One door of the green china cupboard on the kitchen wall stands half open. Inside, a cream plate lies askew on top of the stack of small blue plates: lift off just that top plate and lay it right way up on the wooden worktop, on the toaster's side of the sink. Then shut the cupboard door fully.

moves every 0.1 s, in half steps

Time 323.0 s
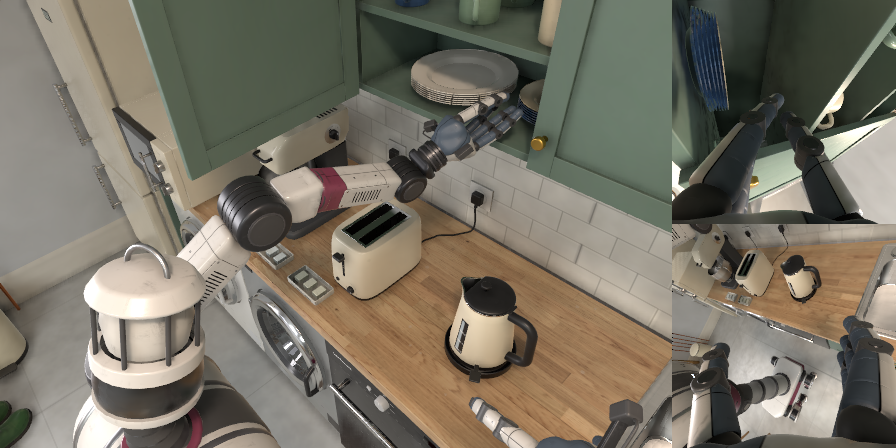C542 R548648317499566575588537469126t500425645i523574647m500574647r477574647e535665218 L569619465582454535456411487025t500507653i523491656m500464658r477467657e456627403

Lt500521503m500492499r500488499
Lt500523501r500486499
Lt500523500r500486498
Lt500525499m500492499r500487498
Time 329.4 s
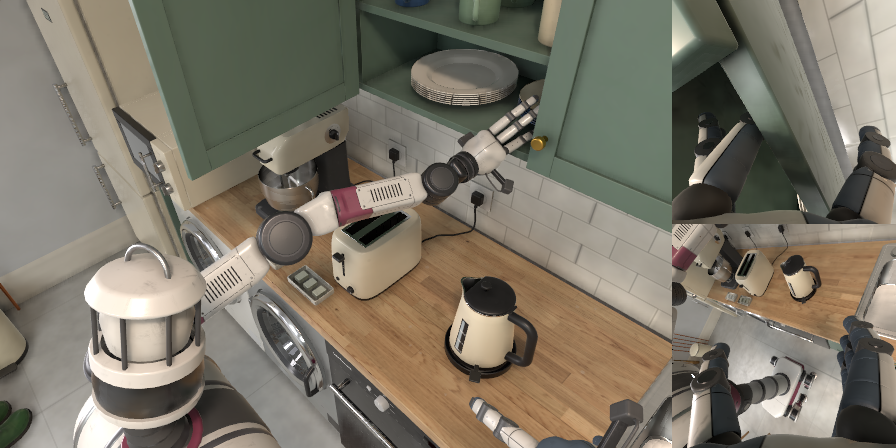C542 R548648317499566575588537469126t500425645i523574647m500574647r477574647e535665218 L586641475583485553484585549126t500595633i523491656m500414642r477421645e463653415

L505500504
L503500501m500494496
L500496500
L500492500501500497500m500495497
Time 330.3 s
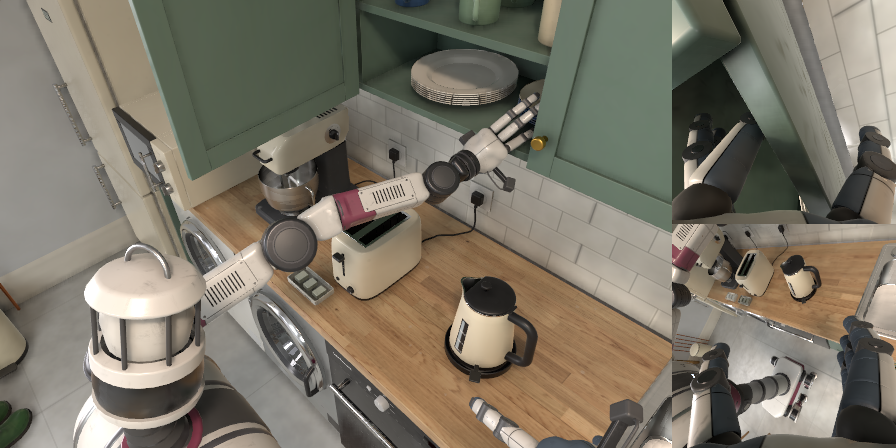C542 R548648317499566575588537469126t500425645i523574647m500574647r477574647e535665218 L586640476583484553485585550126t500595633i523491656m500412640r477421645e465655413

L500502500m500506503
L503506501499500503500m500504502
L504506503m500504502
L504502503
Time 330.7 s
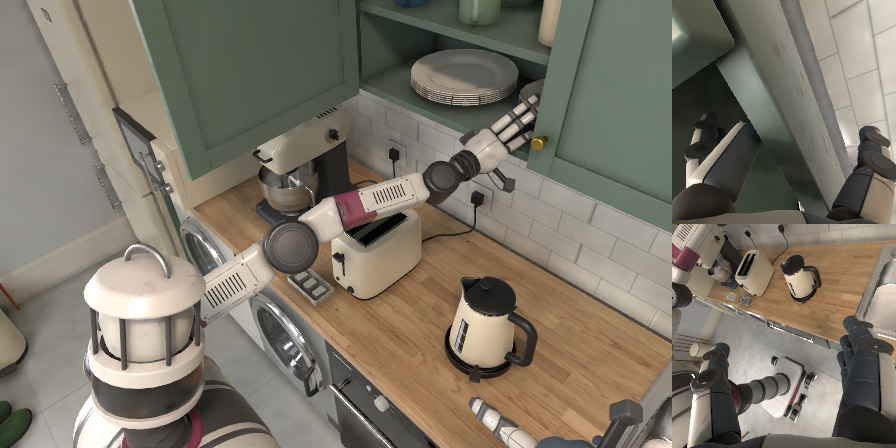C542 R548648317499566575588537469126t500425645i523574647m500574647r477574647e535665218 L587640476583485553484585550126t500595633i523490656m500417643r477421645e466656413

L504500503m500503501
L504498503501498497500
L502496504
L500492504501498497500
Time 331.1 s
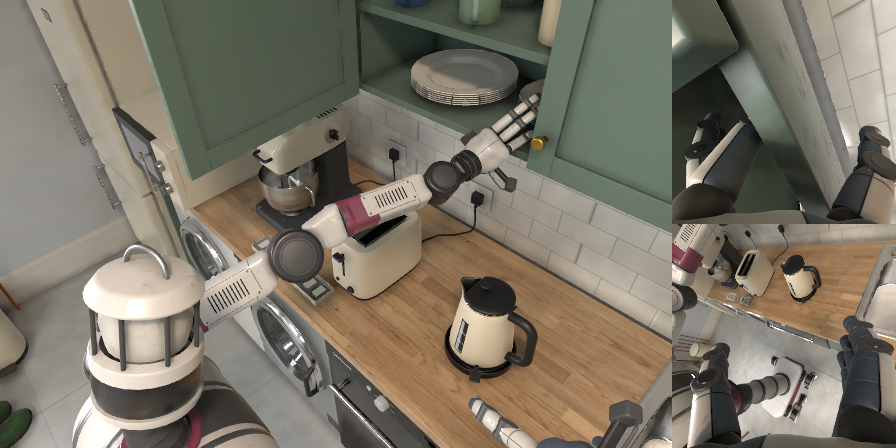C542 R548648317499566575588537469126t500425645i523574647m500574647r477574647e535665218 L587640476583484553485585550126t500595633i523490656m500421645r477421645e468660410

hold
hold
hold
L499494503503500496500e500502500
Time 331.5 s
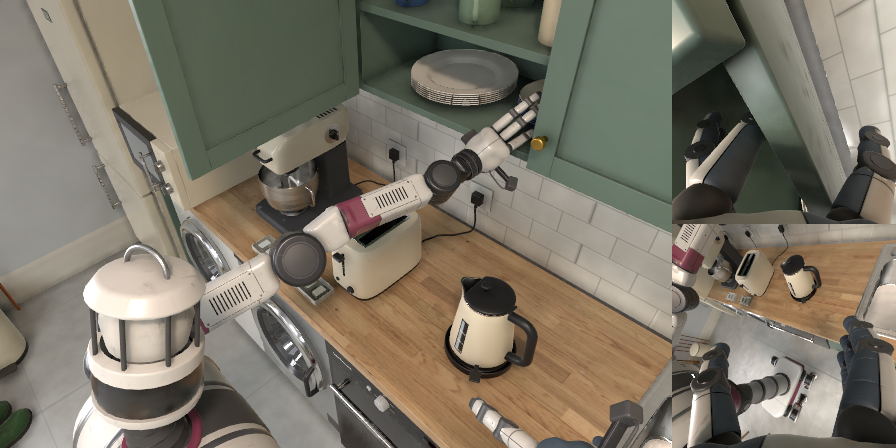C542 R548648317499566575588537469126t500425645i523574647m500574647r477574647e535665218 L587639476583483553485585550126t500595633i523493655m500421644r477421645e469661410

L500490500503502496500e503506496
L499486498502502495500e502502499
L497486499502500495500t500497502e497494504
L497484499504500495500t500492506e495490503
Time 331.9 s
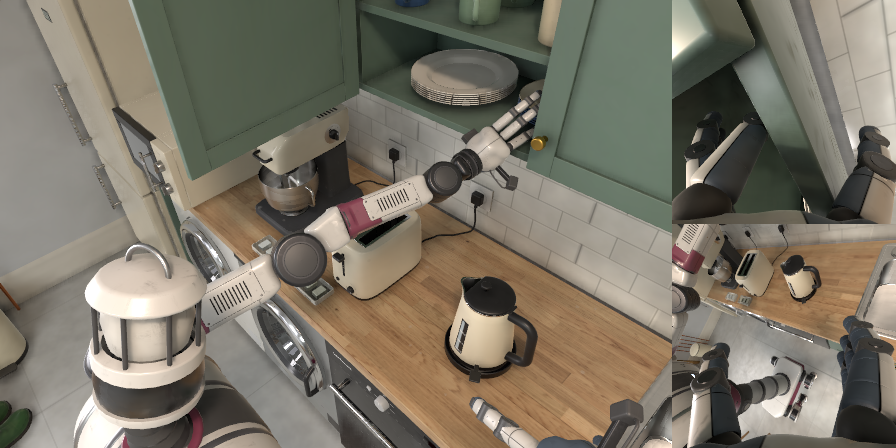C542 R548648317499566575588537469126t500425645i523574647m500574647r477574647e535665218 L588638475584480551488585552126t500594633i523498654m500421644r477421645e469661410

L495482498503500496500t500488508e497488506
L496482500501500497500t500488508e494492501
L494480501t500488508e496492502
Lt500490506e498490501
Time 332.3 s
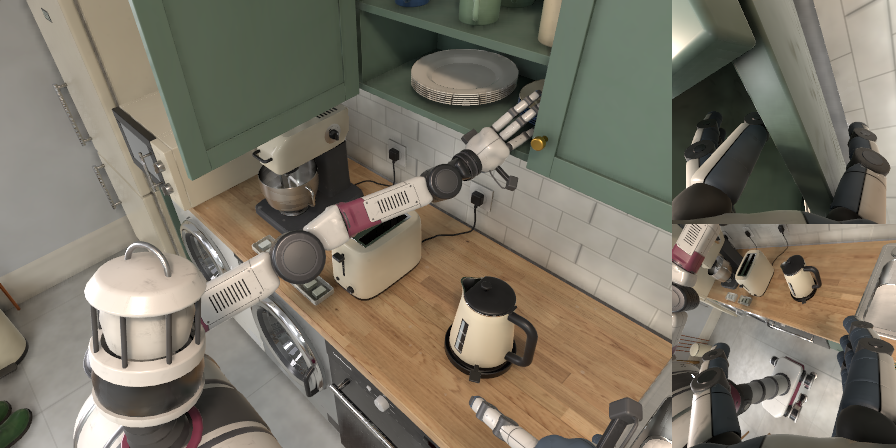C542 R548648318499566575588537469126t500425645i523574647m500574647r477574647e535665218 L588638475584479550490585552126t500585639i523499653m500421644r477421645e468661410

Lt500496502
Lt500505497
Lt500514491
L494482501t500518487
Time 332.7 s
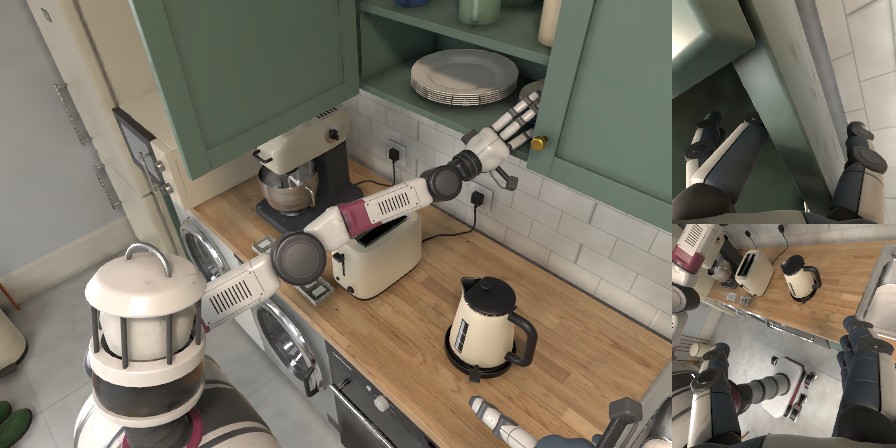C542 R548648318499566575588537469126t500425645i523574647m500574647r477574647e535665218 L588638475583478550491585553126t500587639i523500653m500421644r477421645e469661410

L495488503499498503500t500518485
L496496505498496505500t500514488
L497502504t500504496
L498508505498498505500t500492506
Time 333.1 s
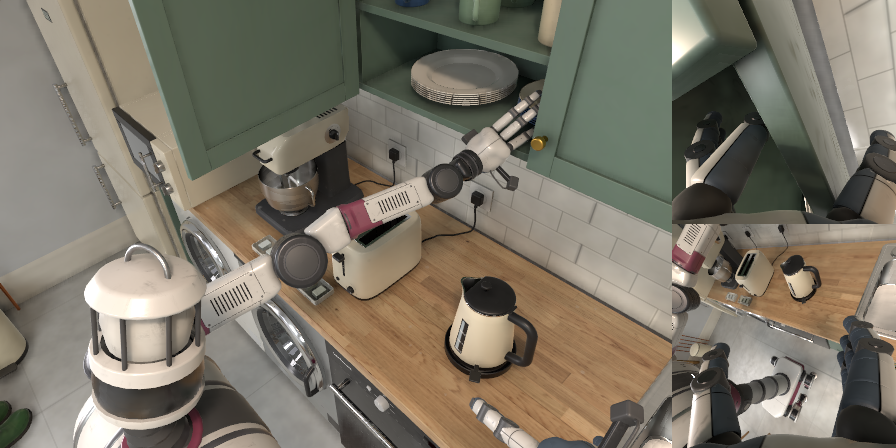C542 R548648317499566575588537469126t500425645i523574647m500574647r477574647e535665218 L588638475583479552488585552126t500604625i523498654m500421644r477421645e469661409

L498512505496498505500t500482514
L499512503
L500510504490500498500t500495504
L501508506483502493500t500502498
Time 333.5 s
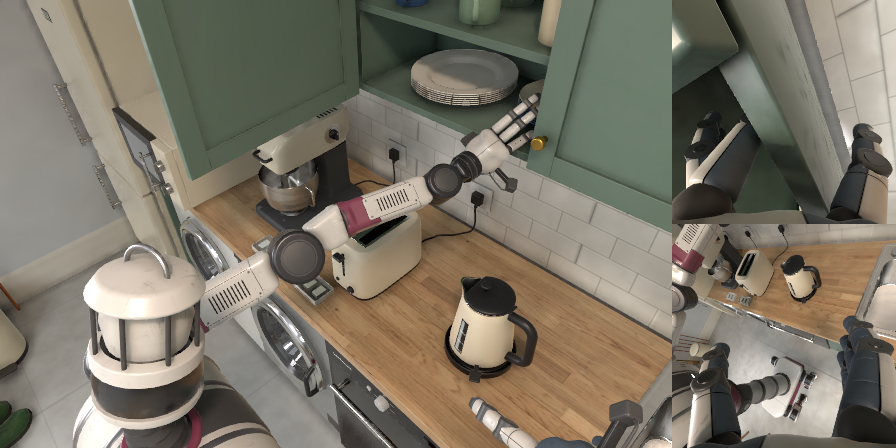C542 R548648317499566575588537469126t500425645i523574647m500574647r477574647e535665218 L587640476583483553487586549126t500589637i523491656m500421644r477421645e468660410

L499506507481502490500t500505496
L499506507481502490500
L499504507487502493500
hold
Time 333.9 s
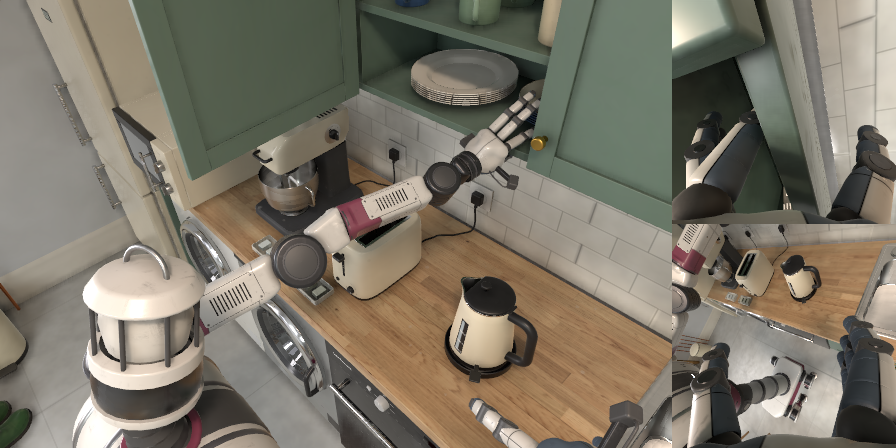C542 R548648317499566575588537469126t500425645i523574647m500574647r477574647e535665218 L587641476583484553494592538126t500594633i523490656m500421644r477421645e469662410

hold
hold
L496502505
L492502502
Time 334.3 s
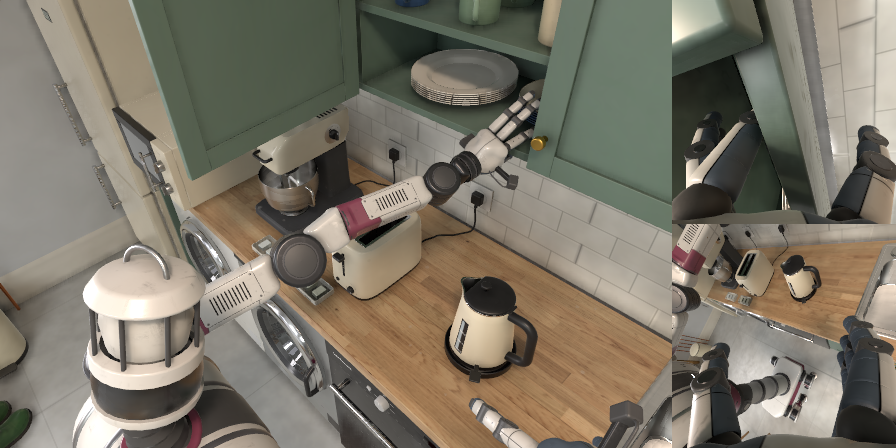C542 R548648317499566575588537469126t500425645i523574647m500574647r477574647e535665218 L587641476583484553494592538126t500594633i523489656m500421644r477421645e468660411

L488500499
L491500496e482466509
L495498496
hold
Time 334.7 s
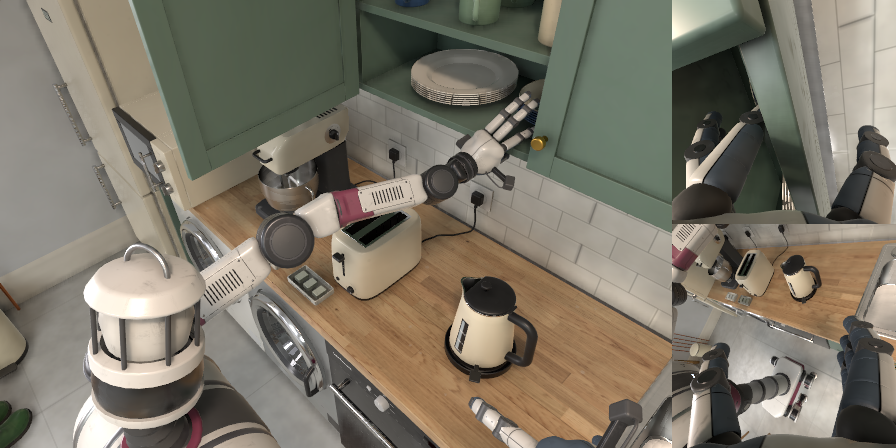C542 R548648317499566575588537469126t500425645i523574647m500574647r477574647e535665218 L585641476583484553494592538126t500594633i523490656m500421644r477421645e464653414

hold
hold
E498501
E484504
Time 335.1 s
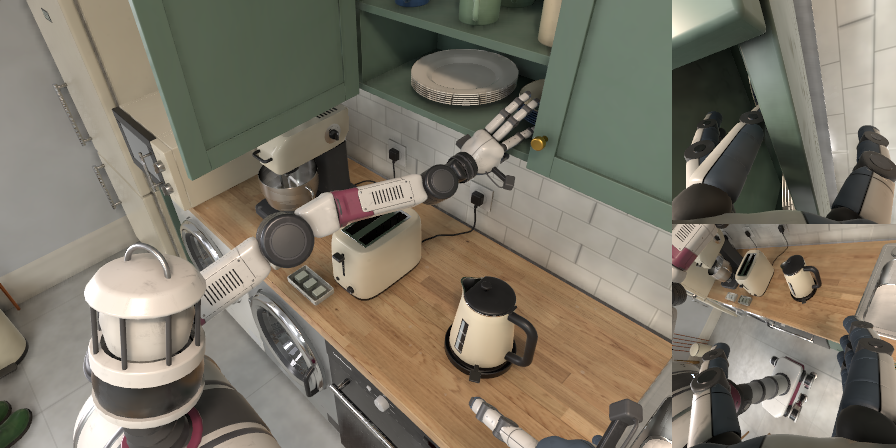C542 R548648317499566575588537469126t500425645i523574647m500574647r477574647e535665218 L585641476583484553494593538126t500594633i523490656m500421644r477421645e464653414

E458509
E425516
E394523
E371528
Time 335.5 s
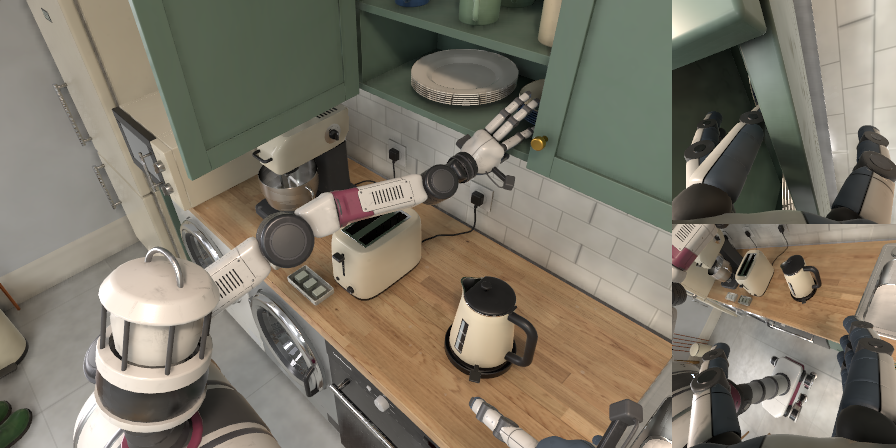C542 R548648317499566575588537469126t500425645i523574647m500574647r477574647e535665218 L585641476583484553494593538126t500594633i523490656m500421644r477421645e464653414

E357531
E354532
E364530
E384525
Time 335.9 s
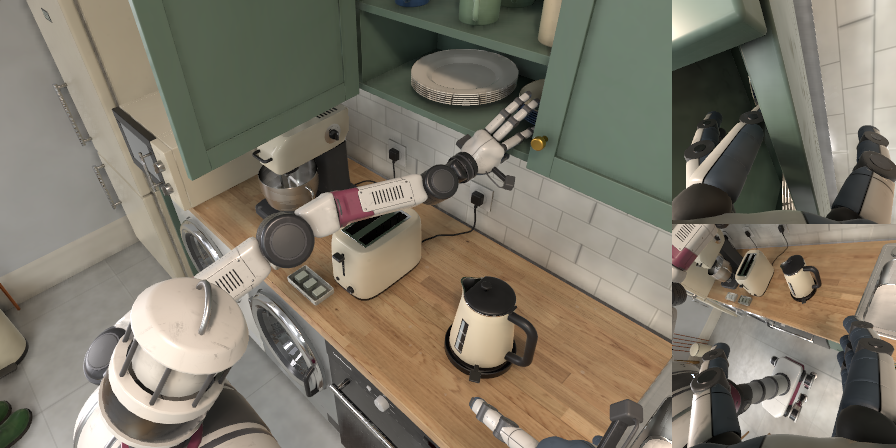C542 R548648317499566575588537469126t500425645i523574647m500574647r477574647e535665218 L586641476583484553494592538126t500594633i523490656m500421644r477421645e464653414

E414518
E449511
hold
hold
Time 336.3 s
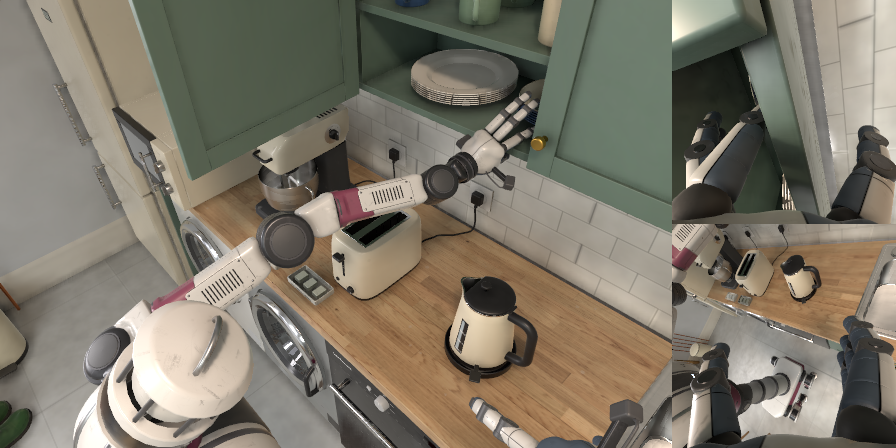C542 R548648317499566575588537469126t500425645i523574647m500574647r477574647e535665218 L585641476583484553494592538126t500594633i523490656m500421644r477421645e464653414

hold
hold
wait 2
E502498
E517486
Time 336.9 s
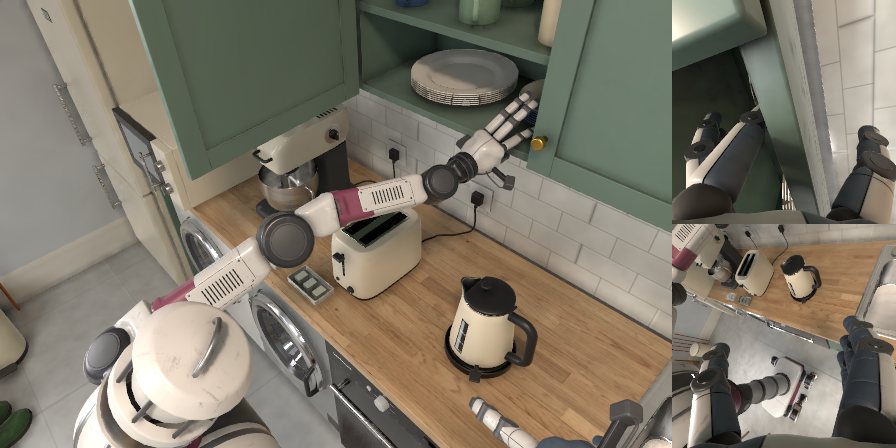C542 R548648317499566575588537469126t500425645i523574647m500574647r477574647e535665218 L585641476583484553494592538126t500594633i523490656m500421644r477421645e464653414

E544463
E578435
E609410
E630393
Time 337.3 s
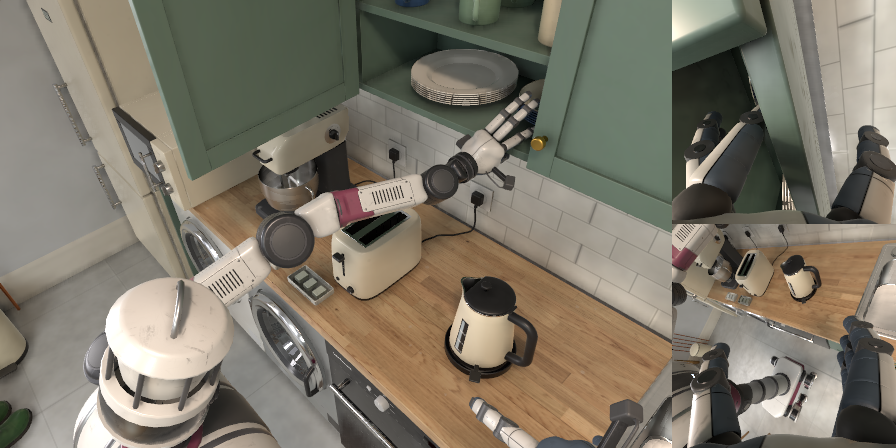C542 R548648317499566575588537469126t500425645i523574647m500574647r477574647e535665218 L586641476583484553494592538126t500594633i523490656m500421644r477421645e464653414

E637386
E631392
E611408
E579435
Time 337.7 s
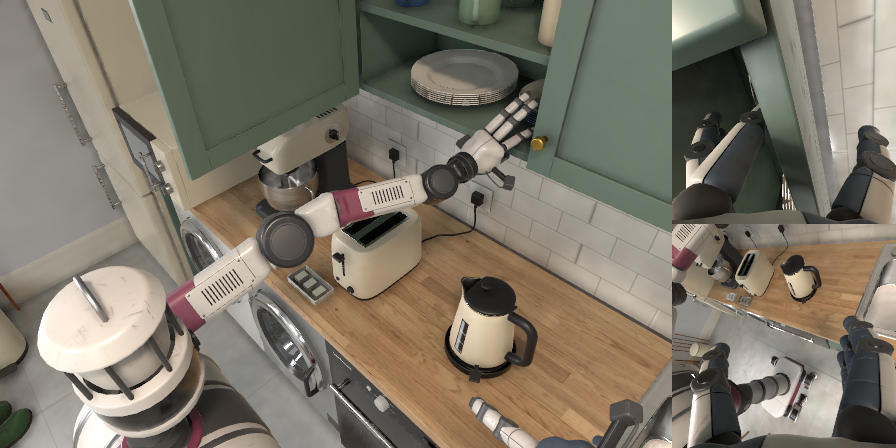C542 R548648317499566575588537469126t500425645i523574647m500574647r477574647e535665218 L585641476583484553494592538126t500594633i523490656m500421644r477421645e464653414

hold
hold
hold
hold
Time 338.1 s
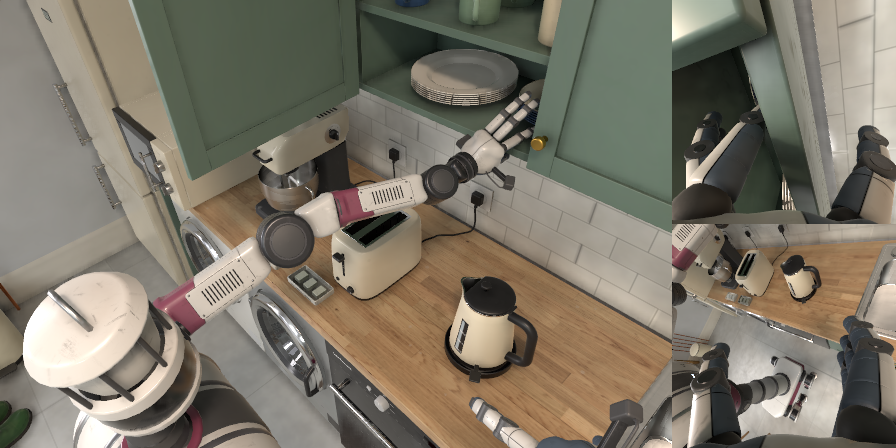C542 R548648317499566575588537469126t500425645i523574647m500574647r477574647e535665218 L585641476583484553494592538126t500594633i523490656m500421644r477421645e464653414

hold
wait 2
L486500501495502494500
L469498500490504488500
L452492498485506481500
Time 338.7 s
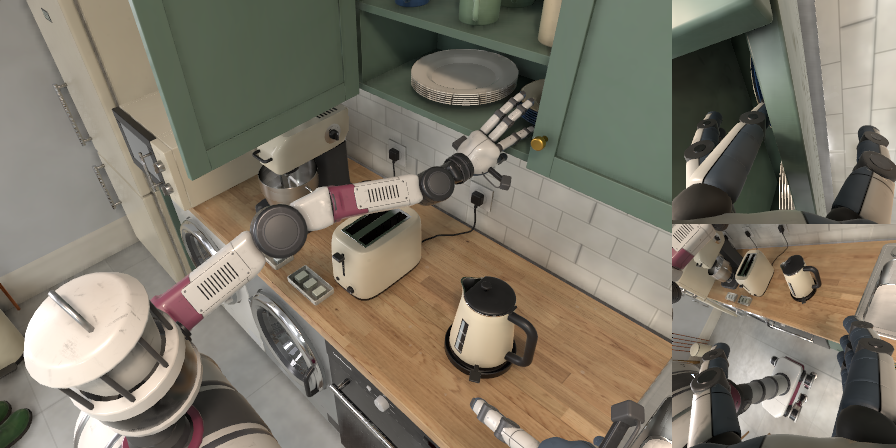C542 R548648317499566575588537469126t500425645i523574647m500574647r477574647e535665218 L584641476583483553497594535126t500594633i523490656m500421644r477421645e459648418

L443492497481508477500
L448492496482508478500
L459494497486506483500
L477496501492504491500
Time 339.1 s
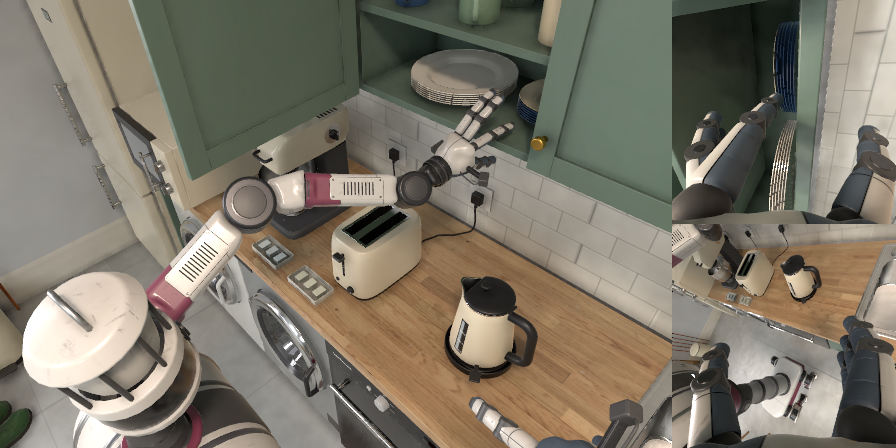C542 R548648317499566575588537469126t500425645i523574647m500574647r477574647e535666218 L572639475582476552514596522126t500594633i523490656m500421644r477421645e447642428

L493500501497502497500
hold
hold
hold
R500502500 L500498500
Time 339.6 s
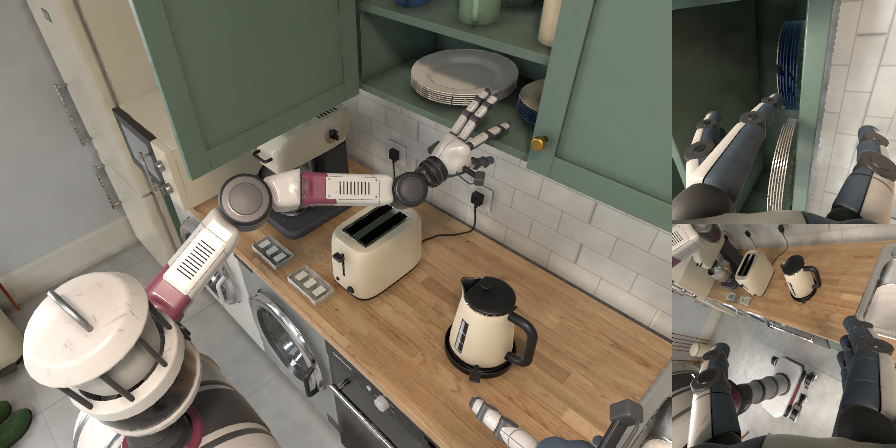C542 R548648317499566575588537469126t500425645i523574647m500574647r477574647e535665218 L571639475582475551516597521126t500594633i523490656m500421644r477421645e445642429

R500506500 Le498506501
R500510500
R500512500e500514500 Le499510498
R500516500e500518500 Le499512496
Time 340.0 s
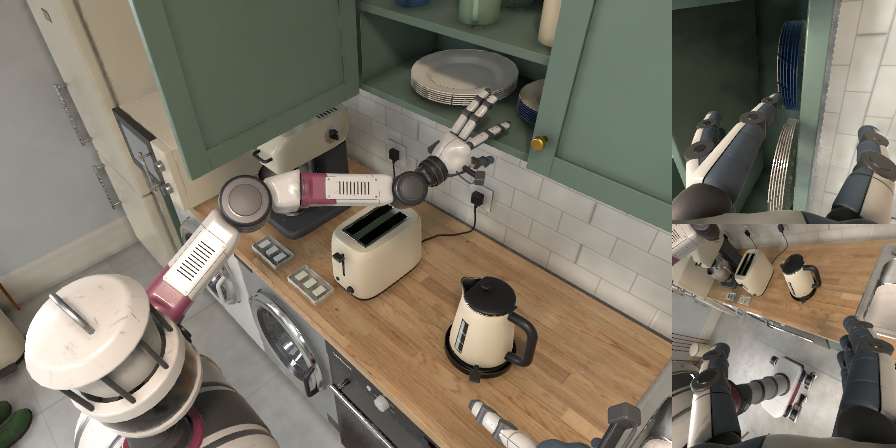C542 R548650317499566575588537469126t500425645i523574647m500574647r477574647e535667218 L571639475582475551516597521126t500594633i523490656m500421644r477421645e445643429

R500520500e500522500 Le501514494
R500524500e500524500 Le499514493
R500530500e500528500 L500498500e499516493
R500532500e501532502 Le499516493
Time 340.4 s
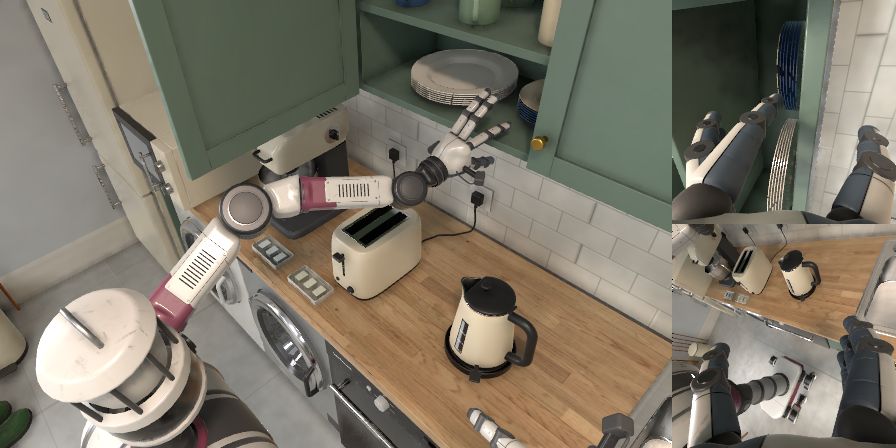C542 R548655317499566575588537469126t500425645i523574647m500574647r477574647e534673218 L571639475582476551516597521126t500594633i523490656m500421644r477421645e445647428

R500534500e501534502 Le501518492
R501538502e501538502 Le501520492
R503538500e501540502 L499498498e501520492
R502540499e503542503 Le501520492
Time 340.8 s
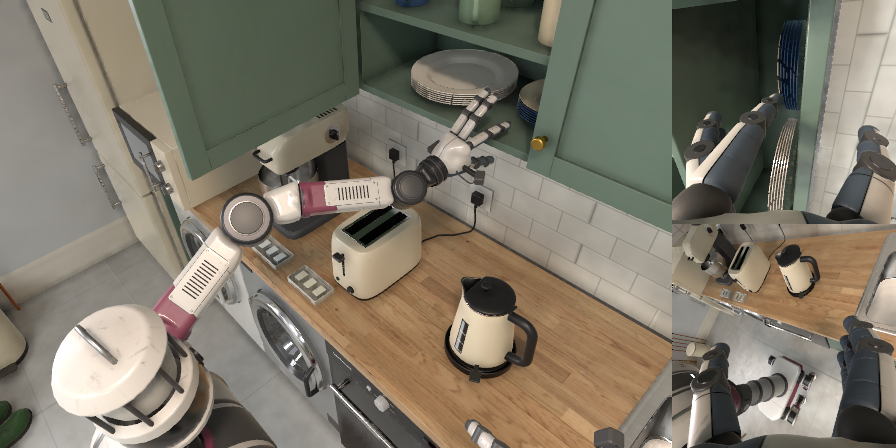C542 R548664317499566575588537469126t500425645i523574647m500574647r477574647e535681218 L571639475582475551516597521126t500594633i523490656m500421644r477421645e445651426

R500542500e504544502 Le502522490
R501546502e505546503 L500496500e502522490
R501546502e505548503 Le502522493
R501546502498500501500e505548503 Le502520493
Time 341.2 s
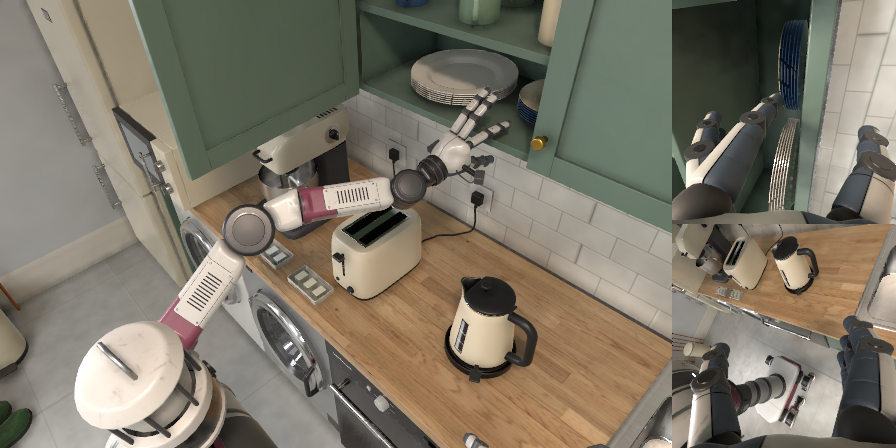C542 R548674318499566575588537469126t500425645i523574647m500574647r477574647e536691219 L570638475582475551516597521126t500594633i523490656m500421644r477421645e446656424

R500546500e505548503 Le502520493
R500544500e507550505 L499498498e503518495
R501544502e508550506 Le502518496
R501544502e511550507 Le502518496
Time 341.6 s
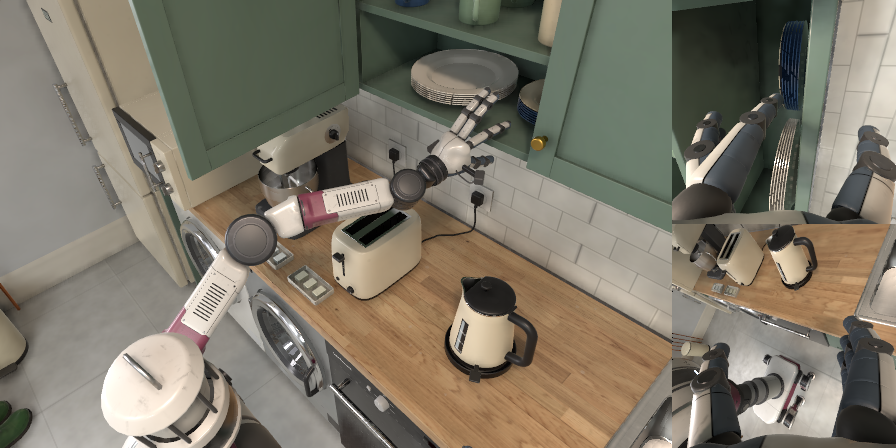C542 R549683318499566575588537469126t500425645i523574647m500574647r477574647e537702220 L570638475582476551516597521126t500594633i523490656m500421644r477421645e446660423

R501542502e511550507 Le503518497
R501542502e512550508 Le503516497
R500540500e512550508 L500500500e503516497
R500538500e513548510 Le503516497
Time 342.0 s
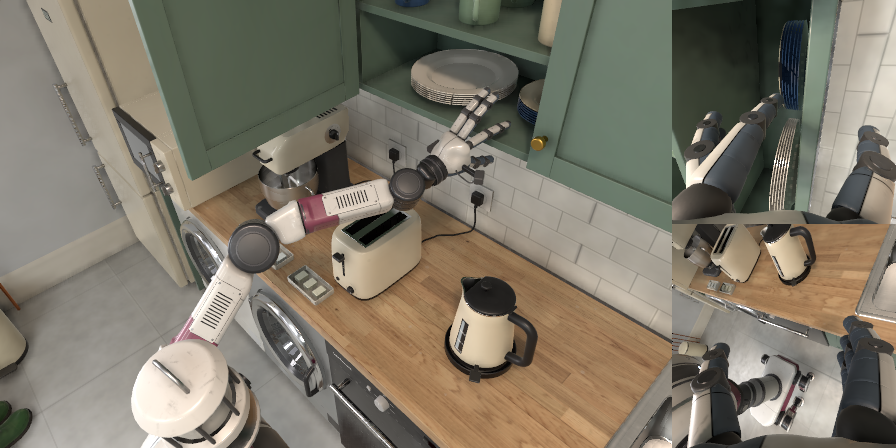C542 R549691318499566575588537469126t500425645i523574647m500574647r477574647e540713222 L570638475582476551516597521126t500594633i523490656m500421644r477421645e447664422

R500534500e515546511 Le503516497
R500532500e516546513 L500500500e503516497
R500528500e517542514 Le504516499
R500524500e515536511 L500502500e504514499
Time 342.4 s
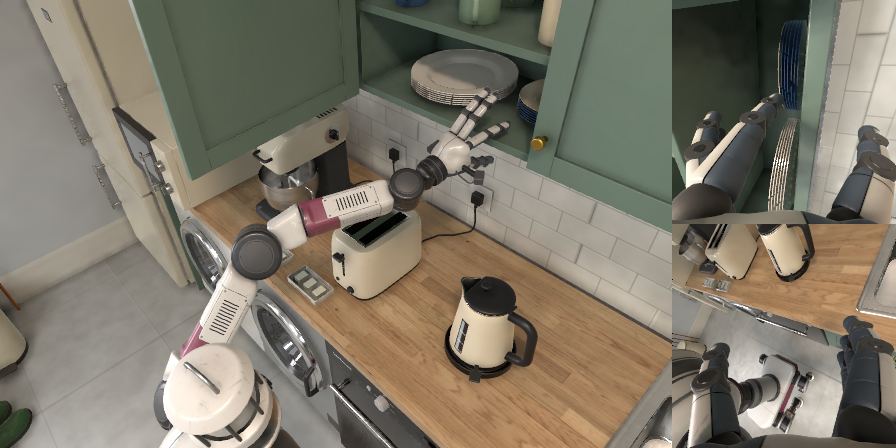C542 R549700318499566575588537469126t500425645i523574647m500574647r477574647e543722224 L570639475582476551516597521126t500594633i523490656m500421644r477421645e448667422

R499520498e509530508 Le503510497
R497518497e505524503 L500500500
R499516498e505520503
R500512500e504516502 L503506503
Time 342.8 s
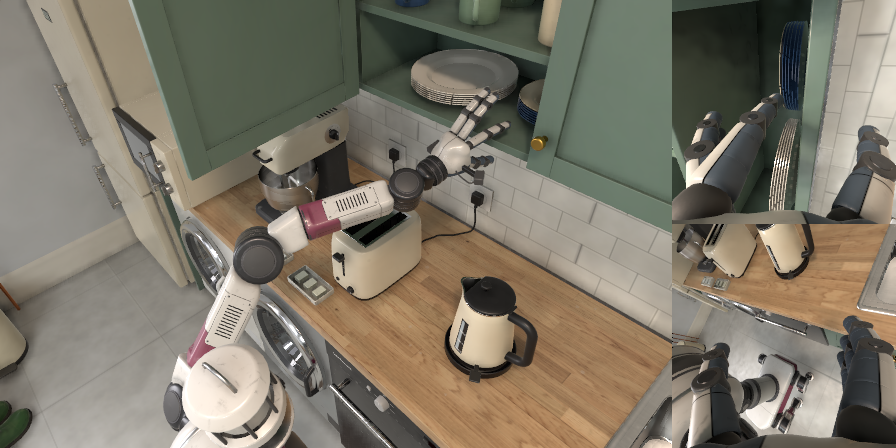C542 R548703317499566575588537469126t500425645i523574647m500574647r477574647e545728226 L570638475582475551516596521126t500594633i523490656m500421644r477421645e448669421

R500508500500500500500e501510502
R497502500e500506500
L500500500
R500502500500500500500
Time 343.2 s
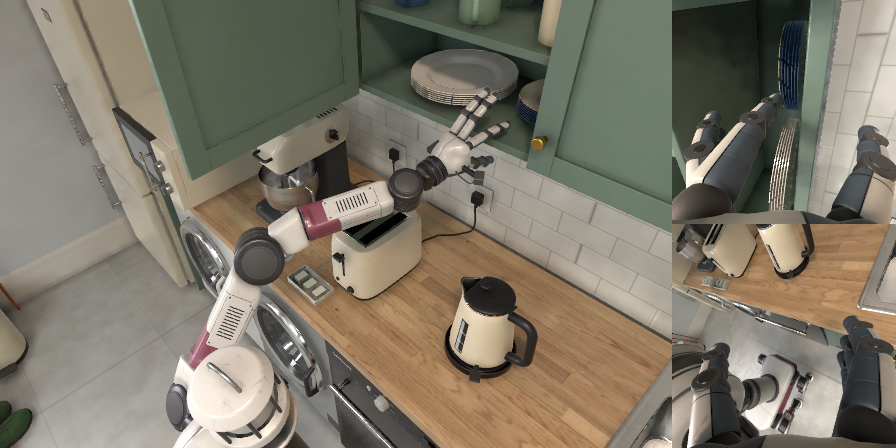C542 R548704317499566575588537469126t500425645i523574647m500574647r477574647e545729226 L570638475582475551516596521126t500594633i523490656m500421644r477421645e448669421

hold
hold
L500502500
R501500502 Le497508515
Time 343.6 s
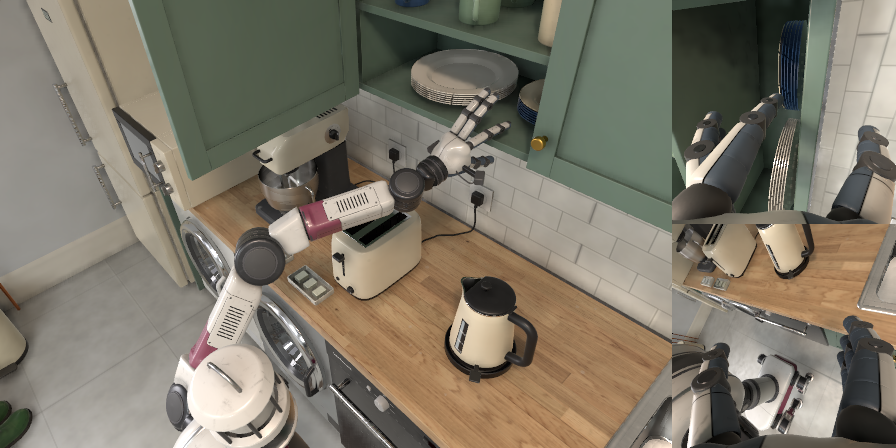C542 R548704317499566575588536469126t500425645i523574647m500574647r477574647e545729226 L570639475582475551516596521126t500594633i523490656m500421644r477421645e448669421

Le495518532
Le498524538
Le498528538
Le502530537
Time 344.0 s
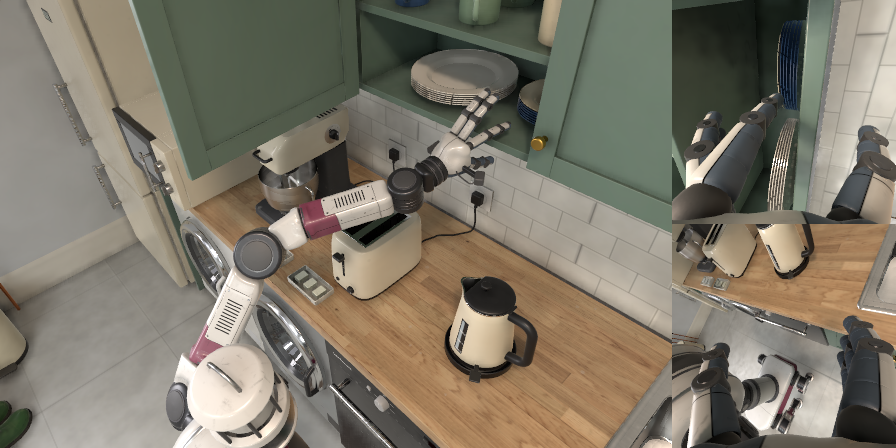C542 R548704317499566575588537469126t500425645i523574647m500574647r477574647e545729226 L570639475582475551516597521126t500594633i523490656m500421644r477421645e448674428

Le504532536
Le502536534
Le505538532
Le510542531
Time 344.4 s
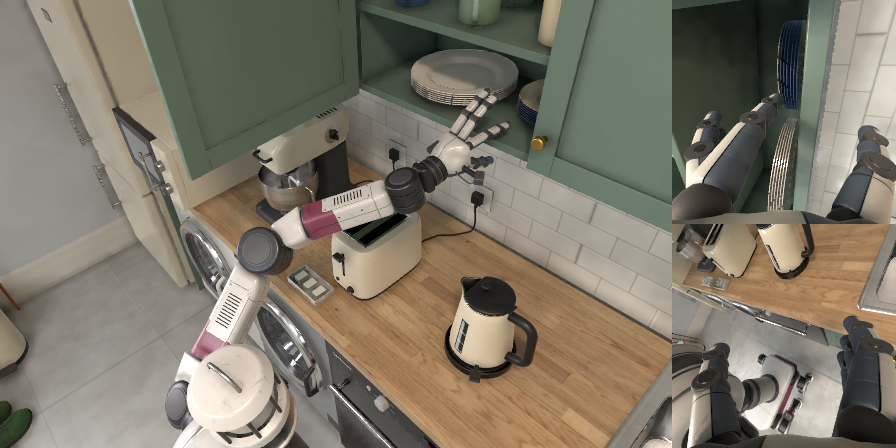C542 R548704317499566575588537469126t500425645i523574647m500574647r477574647e545729226 L570639475582476551516597521126t500594633i523490656m500421644r477421645e448681436

L503502500e514540527
Le518542522
Le518542519
hold
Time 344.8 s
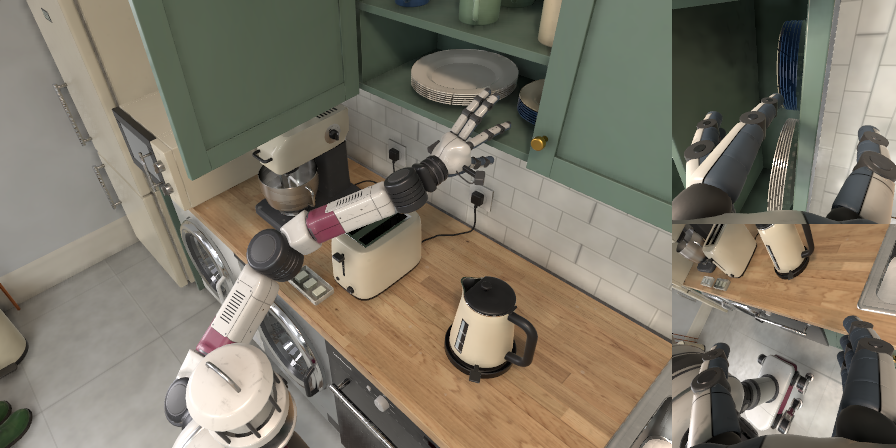C542 R548704317499566575588536469126t500425645i523574647m500574647r477574647e544729225 L570638475582476551516597521126t500594633i523490656m500421644r477421645e452689440

hold
hold
hold
hold
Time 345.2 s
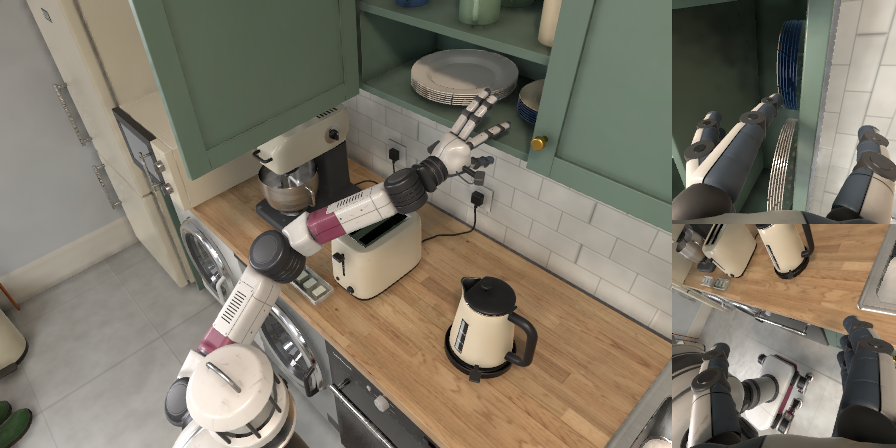C542 R548704317499566575588537469126t500425645i523574647m500574647r477574647e545729226 L571639475582475551516596521126t500594633i523490656m500421644r477421645e452690441

L500500500
R501506502e505508503 L500498500e504506502
R501514502e508516506 L499496498e506510501
R505522503498500501500e509524508 L500498500e507512505
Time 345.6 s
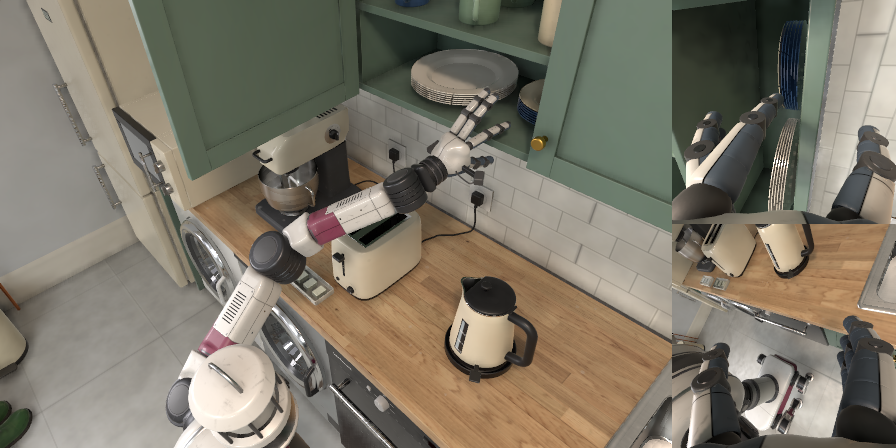C542 R548705317499566575588537469126t500425645i523574647m500574647r477574647e545731226 L570639475582476551516597521126t500594633i523490656m500421644r477421645e453691441

R505526503e510528510 Le505510506
R501530502e513536510 L497494497e506514508
R501534502e515542511 L497496497e510518510
R501538502e516546513 Le513520510
